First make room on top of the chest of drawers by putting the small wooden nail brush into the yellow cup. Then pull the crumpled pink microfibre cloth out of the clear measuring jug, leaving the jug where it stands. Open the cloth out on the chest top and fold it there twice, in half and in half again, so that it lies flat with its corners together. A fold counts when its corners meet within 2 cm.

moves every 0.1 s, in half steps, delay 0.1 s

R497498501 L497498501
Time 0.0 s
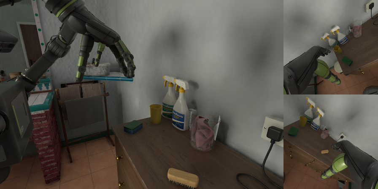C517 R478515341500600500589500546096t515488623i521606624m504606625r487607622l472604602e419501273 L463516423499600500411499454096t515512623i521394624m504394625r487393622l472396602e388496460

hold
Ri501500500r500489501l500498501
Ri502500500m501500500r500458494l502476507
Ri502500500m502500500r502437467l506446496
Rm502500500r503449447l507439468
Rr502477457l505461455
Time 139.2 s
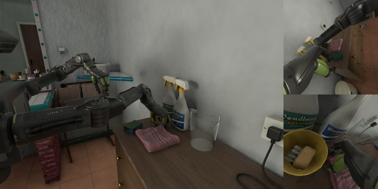C517 R524602434500600501597500476041t515519624i524575626m507576625r490540566l478539560e458554373 L444556448515598491414518548024t515473624i524434625m506434625r490460566l478461560e357538503

hold
R499498497
hold
hold
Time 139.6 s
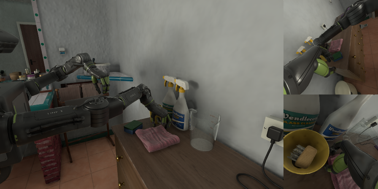C517 R524602434500600501597500476047t515516624i524578626m507579625r490540566l478539560e458554374 L444556448515598491414518548024t515473624i524434625m506434625r490460566l478461560e357538503

R503502499499500497500
R509508501499500495500
R510510499499500495500
R510506492
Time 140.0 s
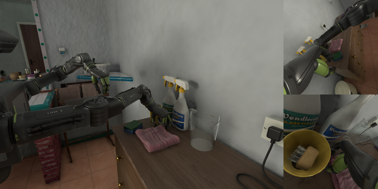C517 R525603435502600500597498476047t515516624i524578626m507579625r490540566l478539560e456554376 L444556448515598491414518548024t515473624i524434625m506434625r490460566l478461560e357538503

R510502487
R506500485
R506500485
R507500483
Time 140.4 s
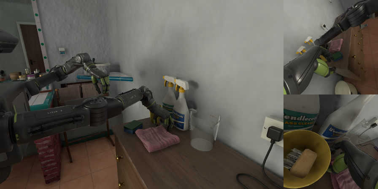C517 R527604434503600500597497476048t515515624i524578626m507579625r490540566l478539560e456555376 L444556448515598491414518548024t515473624i524434625m506434625r490460566l478461560e357538503

R507500483
R506500485
hold
hold
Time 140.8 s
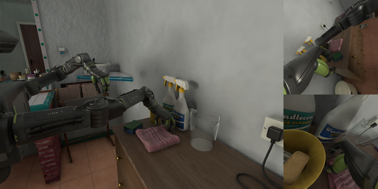C517 R529604431503600500597497476049t515515624i524578626m507579625r490540566l478539560e458555374 L444556448515598491414518548024t515473624i524434625m506434625r490460566l478461560e357538503

hold
R493498500
R488494505
R484488507
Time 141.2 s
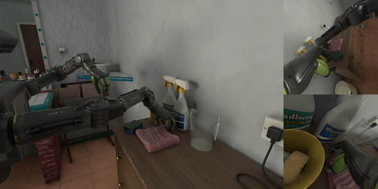C517 R528604431503600500597497476048t515516624i524578626m507579625r490540566l478539560e458555374 L444556448515598491414518548024t515473624i524434625m506434625r490460566l478461560e357538503

R483482506501498498500
R482474499501494498500e518486478
R481466493500492500500
R482464492500492500500
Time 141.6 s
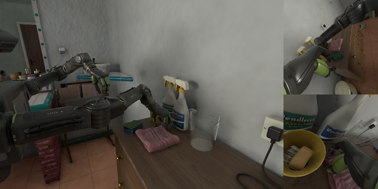C517 R525599432504600500598496479048t515516624i524578626m507579625r490540566l478539560e461553369 L444556448515598491414518548024t515473624i524434625m506434625r490460566l478461560e356537503

R483472493500492500500 L499500497
R490480497
hold
hold
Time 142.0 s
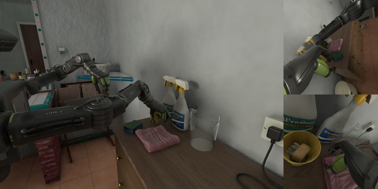C517 R523595432504600500598496482048t515516624i524578626m507579625r490540566l478539560e463552366 L444556448515598491414518548024t515473624i524434625m506434625r490460566l478461560e356537503

hold
R493498496501510491500i500499500m500499500
R488500497498522483500t500502500
R485500498499526478500i500498500m500498500
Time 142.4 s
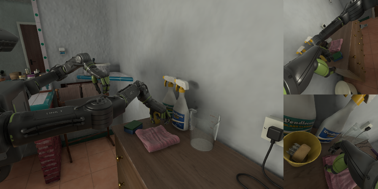C517 R522595432508600500597492477047t515516624i524578626m507578625r490540566l478539560e463552366 L444556448515598491414518548024t515473624i524434625m506434625r490460566l478461560e356537503

R484500500499526478500t500501500i500499500m500499500
R484504500497528477500t500505499i500497499m500497499r500500499l500500499
R485508498497528477500t500500501i500499500m500499500r500499500l501500500
R488514497500524481500t500505500i500497500m500497500r500500499l500500499
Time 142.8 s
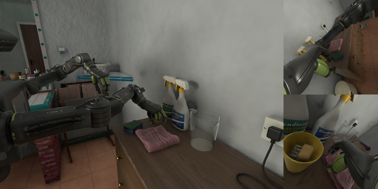C517 R520596432524597495588476459041t515519624i524575625m507576625r490540566l478539559e460554371 L444556448515598491414518548024t515473624i524434625m506434625r490460566l478461560e356537503

R490520497499518486500t500499500i500501500m500501500r500500501l500500501
R492522498499514490500t500505500i500497500m500498500r500501500l500501500
R495522497498510492500t500499500i500499500m499500500r500500501l500500501
R498514496499506495500t500505500i500497500m500497500r500500499l501500499
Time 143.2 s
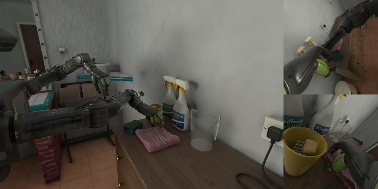C517 R518601432533594491579467448038t515521624i524574625m506575625r490541566l478539559e455557377 L444556448515598491414518548024t515473624i524434625m506434625r490460566l478461560e356537503

R499504495t500502500i500497500m500496500r500499500l501500500
R501500494t501508498i500496499m500497499r500500499l500500499
R502500492t501516496i499492498m500493498r500500497l500500498
Rt500501500i500498500m500497500r500500501l500500501
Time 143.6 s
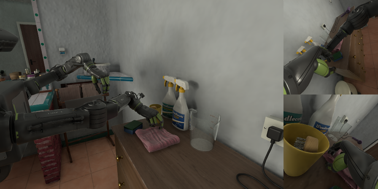C517 R519602432534593490577466447029t516527623i524570625m506571624r490540565l479539559e454559378 L444556448515598491414518548024t515473624i524434625m506434625r490460566l478461560e356537503

R501498494t500503500i500498500m500497500r500500501l501500500
R501500494t501512497i499493499m500492498r500501498l500501499
Rt503526490i498486496m499487495r500500497l501500497
R501500494t502523491i499487497m499488496r500500497l501500497
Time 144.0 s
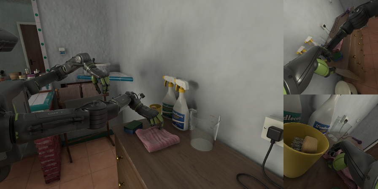C517 R519602431534593490578466447011t516538621i523563624m506564623r490541564l479540558e455559377 L444556448515598491414518548024t515473624i524434625m506434625r490460566l478461560e356537503

Ri499490497m500490497r500500497l501500498
Rt501515494i499490497l500500498
Rt501516493i499489497m500491497r500500497l500500498
R497500498t501517493i499488497m499490497r500500497l500500498
Rt501518492i498487496m499489496l500501498
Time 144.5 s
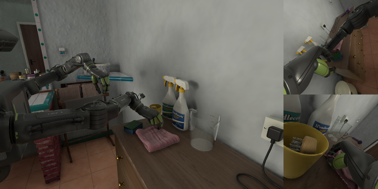C517 R519602431534593490578466447002t517543620i523560624m507560623r490540560l479539555e455559377 L444556448515598491414518548024t515473624i524434625m506434625r490460566l478461560e356537503

R496500500i498487496m499488496r500501498l500501498
R494498499t501520491i498486495
R494500499m499488495r499501498l500501499
R496500500t502521490m500487494r499501499l500501499
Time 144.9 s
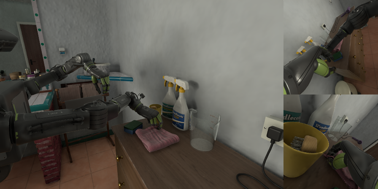C517 R519602431534593490578466447001t517542621i523559625m506559624r491541558l479540552e455559377 L444556448515598491414518548024t515473624i524434625m506434625r490460566l478461560e356537503

Ri498485495
R496500500t502522490r500502499
hold
Rt501523489m498487494
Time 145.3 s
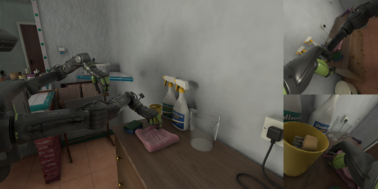C517 R518602431534593490577466447001t518542622i525558625m507559624r490542556l478541551e455559377 L444556448515598491414518548024t515473624i524434625m506434625r490460566l478461560e356537503

Ri496485494m498486494
Rt501523489
hold
Ri497484494
Rm499486493
Rt502524488
hold
R499492497
R502486497
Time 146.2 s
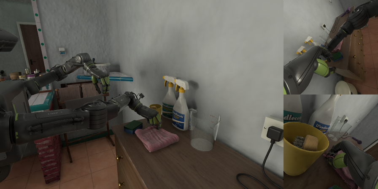C517 R518602431534593490578465447001t517542622i523558626m506558625r490543556l478541551e455559378 L444556448515598491414518548024t515473624i524434625m506434625r490460566l478461560e356537503

R508484495m499486493
R513484494
R516486496
R516490496t502521490i499485494m500488494
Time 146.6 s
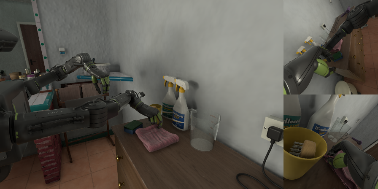C517 R520600431534593490578466447001t517542622i522558626m506558624r490543556l478541551e455558378 L444556448515598491414518548024t515473624i524434625m506434625r490460566l478461560e356537503

R509492496t501515494i499488496m500491496
R501494498t500513495i499490496m500492497
Rt499508497i498493497m499494498r500499502l500500501
R497494498t498498500i500499499m500500499r500499504l500499503
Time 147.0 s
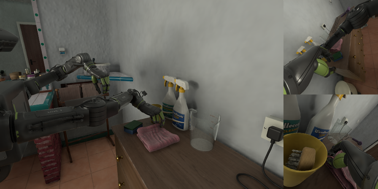C517 R522599431534593490578466447001t517542623i524558626m507558625r490543556l478541551e454557379 L444556448515598491414518548024t515473624i524434625m506434625r490460566l478461560e356537503

R496494500t498491501i500504500m500504500r500498508l501498507
Rt498489501i500506500m500506500r500499505
R495496501t499488501i500508500m500507501l500500503
R495496501i500506500m500506500r500500502l500500502
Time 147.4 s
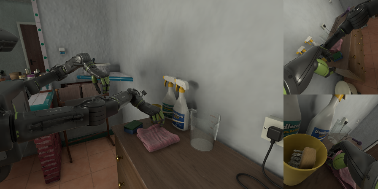C517 R522598432534593490578466447012t515534624i523561625m506561625r490541563l479539557e453557380 L444556448515598491414518548024t515473624i524434625m506434625r490460566l478461560e356537503

R494496503i500504500m500504500
R495496501t500496500i500505500m500505500r500500502
R495496501
R495496501t500495500i500505500m500505500r500499501
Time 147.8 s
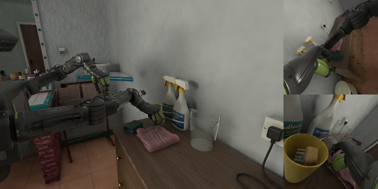C517 R521598433534593490578466447026t515526624i523567625m506568625r490541565l479539559e452556381 L444556448515598491414518548024t515473624i524434625m506434625r490460566l478461560e356537503

R494496503r500499501
R492496502t500498500
hold
hold
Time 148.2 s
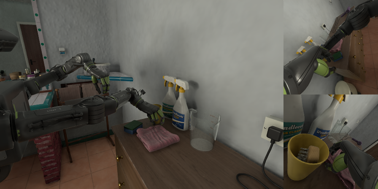C517 R520597434534593490578466447036t515522624i523572625m506572625r490540566l479539559e451556382 L444556448515598491414518548024t515473624i524434625m506434625r490460566l478461560e356537503

hold
hold
R498492492502490508500
R496484486503478518500t500499500i500501500e547482444
R497478482506472522500
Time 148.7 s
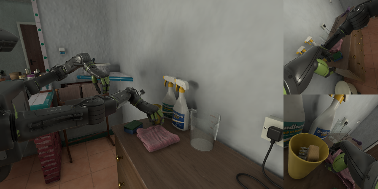C517 R519597434531595492581469451036t515522624i523572625m506573625r490540566l479539559e456555376 L444556448515598491414518548024t515473624i524434625m506434625r490460566l478461560e356537503

R495480481505472524500m500501500
R494482483505472524500
R494482487504476521500
R496486491504486514500
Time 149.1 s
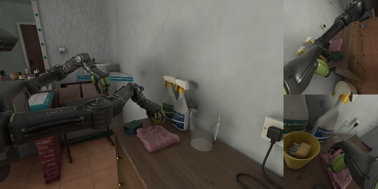C517 R518594431517599499593484466037t515521624i524573625m506573625r490540566l479539559e463552366 L444556447515598491414518548024t515473624i524434625m506434625r490460566l478461560e356537503

hold
R499498497500498500500
hold
hold
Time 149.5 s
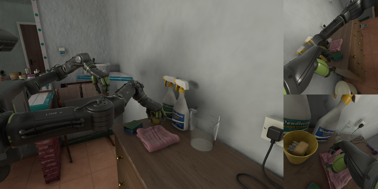C517 R518592430511599501596490473037t515521624i524573625m507573625r490540566l479539559e464552363 L444556448515598491414518548024t515473624i524434625m506434625r490460566l478461560e356537503

R490492485
R479484473501498498500
R466482464499496497500
R455486457499494497500
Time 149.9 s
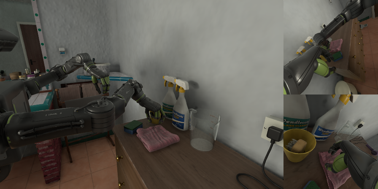C517 R515591427512599501596489474037t515521624i524573625m507573625r490540566l479539559e467552356 L444556448515598491414518548024t515473624i524434625m506434625r490460566l478461560e356537503

R451494462e515500458
R453502470
R463512480
R478518487
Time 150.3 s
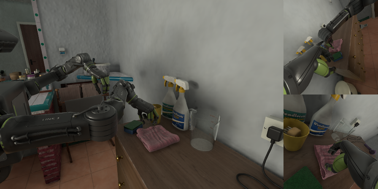C517 R505590420513599501596487476037t515521624i524573625m507574625r490540566l479539559e470553348 L444556448515598491414518548024t515473624i524434625m506434625r490460566l478461560e356538503

R488522493
R491524495
R493524496
R493522496
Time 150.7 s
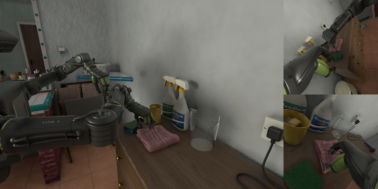C517 R503595419513599501596488476037t515521624i524573625m507574625r490540566l479539559e470555347 L444556448515598491414518548024t515473624i524434625m506434625r490460566l478461560e356537503

R495512497
hold
R499498497
hold
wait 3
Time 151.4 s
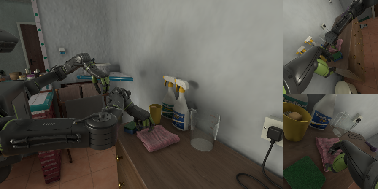C517 R502598419513599501596488476037t515521624i524573625m507574625r490540566l479539559e470557347 L444556448515598491414518548024t515473624i524434625m506434625r490460566l478461560e356537503

hold
R501498498
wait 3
R498478499t500498500i500501500m500501500 Lt500503500i500497500m500497500
R498458496t500496500i500503500m500503500 Lt500506500i500494500m500494500
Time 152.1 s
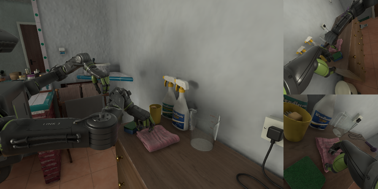C517 R502598419513599501596488476037t515521624i524573625m507574625r490540566l479539559e470557347 L444556448515598491414518548024t515473624i524434625m506434625r490460566l478461560e356538503

R495444492500498500500i500503500e502470497
R494444487500494500500t500495500i500505500m500505500e504464489 Lt500506500i500495500m500495500
R491452483501490498500e506472478 Lt500504500i500496500m500496500
R487466478499488497500t500495500i500505500m500505500e506488474 Lt500505500i500495500m500495500
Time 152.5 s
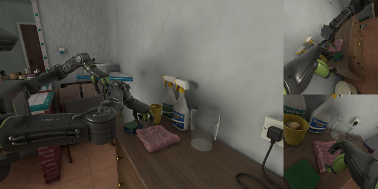C517 R501587418513599501597488478047t515516624i524578625m507578625r490540566l479539559e471550344 L444556448515598491414518548038t515480624i524427625m506427625r490460566l478461560e356537503

R486470476499486497500 Lt500505500i500495500m500495500
R486472473499486497500t501495500i500505500m500505500 Lt500505500i500495500m500495500
R484474472499484497500i500504500 Lt500505500i500495500m500495500
R482474471498484499500t500495500i500505500m500505500 Lt500505500i500495500m500495500
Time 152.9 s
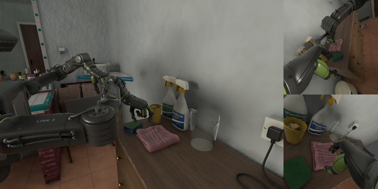C517 R499582413515599502598486487055t515512624i524582625m507582625r490540566l479539559e472549339 L444556448515598491414518548048t515485624i524422625m506421625r490460566l478461560e356537503

R482474471498484499500t500496500i500504500 Lt500505500i500495500m500495500
R484472472499482497500t500495500i500504500m500504500 Lt500505500i500496500m500496500
R484472472501482498500t500496500i500504500m500504500 Lt500505500i500495500m500495500
R484472472501484498500t500495500i500505500m500505500 Lt501505500i500496500m500496500
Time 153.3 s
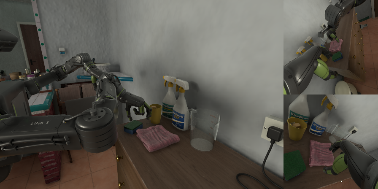C517 R495576408516599503599484500066t515506624i524588625m507587625r490540566l479539559e472547331 L444556448515598491414518548060t514490624i524416625m506416625r490460566l478461560e356537503

R484474472499484497500t500496500i500504500m500504500 Lt501505500i500495500m500495500
R484474472499484497500t500495500i500504500m500505500 Lt500505500i500496500m500496500
R482474471498484499500t500496500i500504500m500504500 Lt500506500i500495500m500494500
R482474471498482499500t500495500i500505500m500505500e494484459 Li500496500
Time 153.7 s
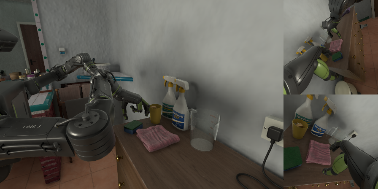C517 R492571402517598505598482512077t515501624i524593625m507593625r490540566l479539559e472545322 L444556447515598491414518548072t515496624i524410625m506410625r490460566l478461560e356537503

R484472472499482497500t500496500i500504500m500504500 Lt500505500i500494500m500494500
R484474472499484497500t500495500i500505500m500505500 Lt500505500i500495500m500495500
R483472474499484497500t500496500 Lt500506500i500495500m500495500
R484474472499484497500t500495500i500504500m500505500 Lt500505500i500496500m500495500
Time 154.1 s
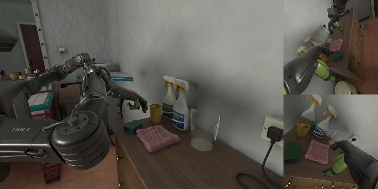C517 R489565396518598507595481526090t515494624i524600625m507599625r490540566l479539559e470542311 L444556447515598491414518548087t515504624i524402625m506402625r490460566l478461560e356537503

R484474472499484497500i500503500 Lt500505500i500495500m500495500
R484474472498484499500t500496499i500504499m499505500 Lt500504499i500495499m500495500
R483474474501484498500 Lt500504499i500496499m500495500
R485476477501486498500
